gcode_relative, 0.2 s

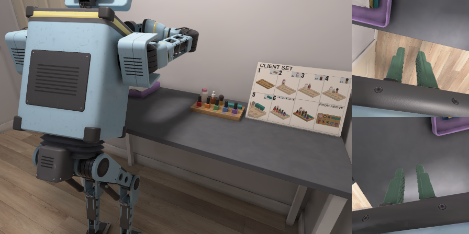R 365 -54 1013, 0 0 -100, 98 -20 0, 20. L 438 265 1015, 0 -1 -100, -98 20 -1, 20. Base. Camera -729 -582 1314, 86 22 -45, 25 -97 1

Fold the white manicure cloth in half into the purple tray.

T1 G91 G1 X0.6 Y-2.6 Z-0.1 A0.0 B0.0 C0.2 S20.4
T2 G91 G1 X-0.5 Y-1.4 Z0.2 A0.0 B0.0 C0.2 S20.3
